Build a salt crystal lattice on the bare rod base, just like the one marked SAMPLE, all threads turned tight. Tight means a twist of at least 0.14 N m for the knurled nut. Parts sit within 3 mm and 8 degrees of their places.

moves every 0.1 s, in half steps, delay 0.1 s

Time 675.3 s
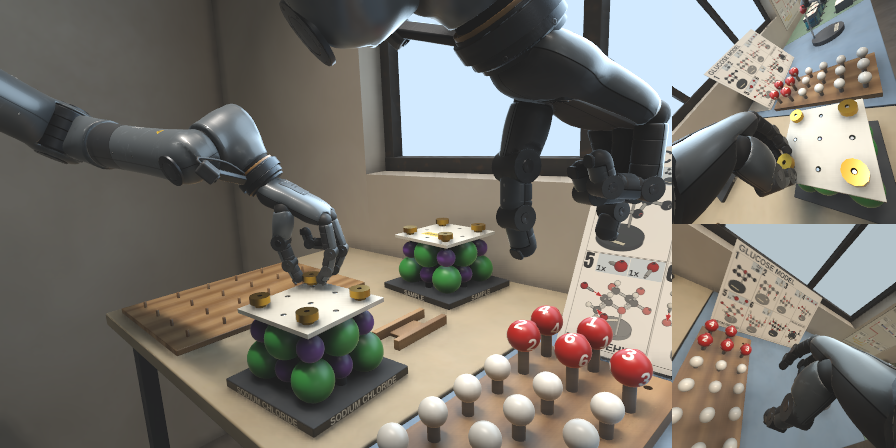C512 R540522332500600500597500524040t517508624i527584625m506544575r487540567e475440251 L486549408500600499401500510018t517470623i525435624m506434625r487460566e382495454

Lt502485496m500510497r500500497
Lr500500497
Lr500500497
L500500500500504500500r500500497
L500500502500524500500
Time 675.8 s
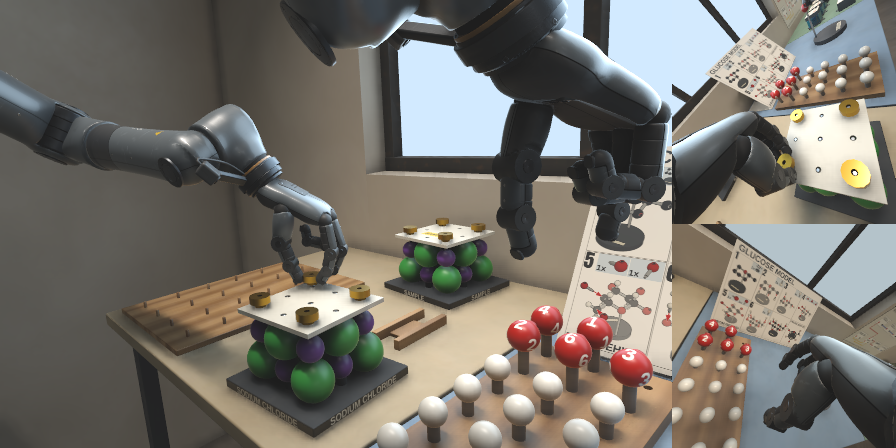C512 R540522332500600500597500524040t517508624i527584625m506544575r487540567e475440251 L486549409500600500401500510017t517469623i525436624m506435625r487460561e382495454

L498500502500548500500r500499497
L498502502500568500500
L498500502500580500500
L500500504500584500500t500485495r500499499
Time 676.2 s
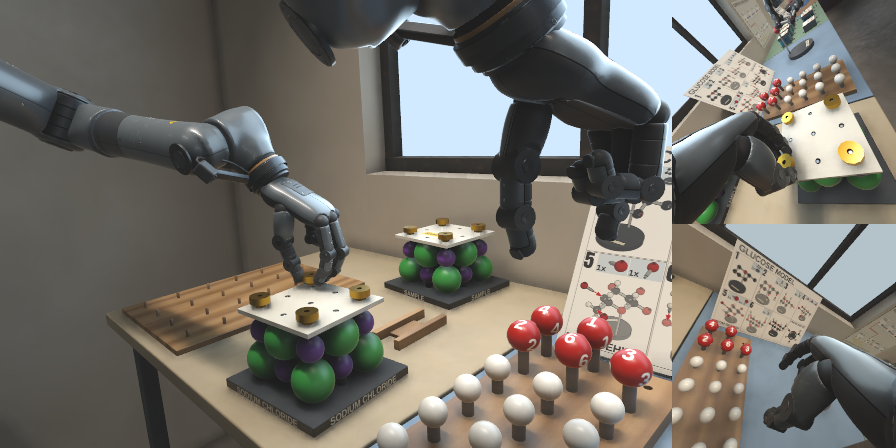C512 R540522332500600500597500524040t517508624i527584625m506544575r487540567e475440252 L486549409500600500409500541017t518469623i525436624m506435625r487459558e384488457

L500500504500586500500
L500500502500588500500
L502500502500598502500i499509498r500499499
L502498502498608502500
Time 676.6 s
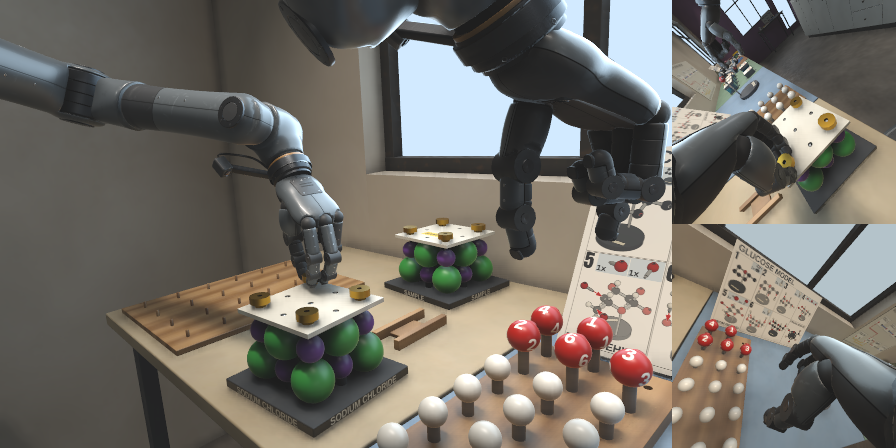C512 R540522332500600500597500524040t517508624i527584625m506544575r487540567e475440251 L486550409500600501451499587017t518469623i525436624m506435625r487458557e394481456

L502498500498612500500
L502500500500612500500
L502500500500614500500
L502498500502612500500t499488496i499507498m500507497e585478412
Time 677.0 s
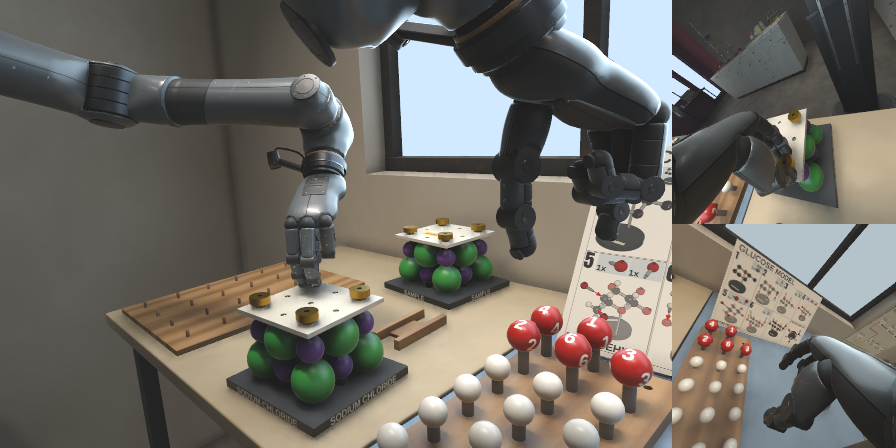C512 R540522332500600500597500524040t517508624i527584625m506544575r487540567e475440252 L486550409501600500528500596017t518469623i525436625m506435625r486457556e412482443

L502498498502592502500t500495499i500503499m500503499
L500498498502566502500t501500500i500499500m500499500
L500498500500518500500t500501500i500499500m500499500
L500500500502470500500t500501500i500498500m500498500
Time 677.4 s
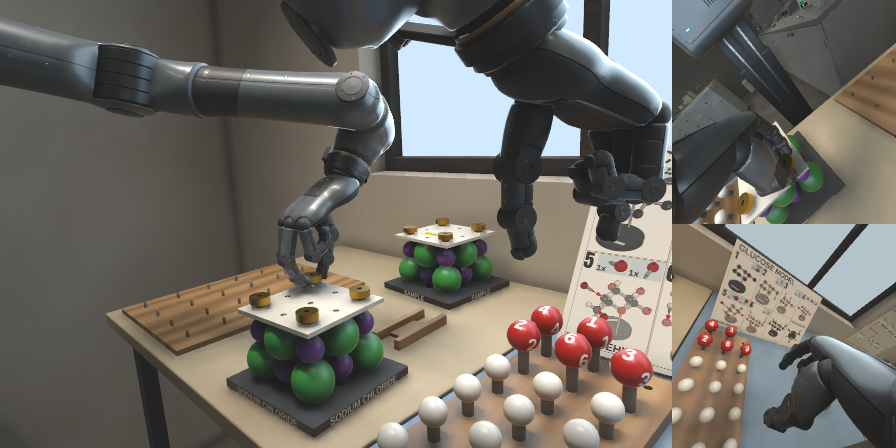C512 R540522332500600500597500524040t517508624i527584625m506544575r487540567e475440252 L486549409500600500581500558019t518470623i525435625m506434625r486457556e425479428

L498500500502430500500t499502500i500498500m500498500
L498500500500402500500t500503500i500497500m500497500e437510578
L498500500498390500500m500498500
L496500500498388500500r500500501
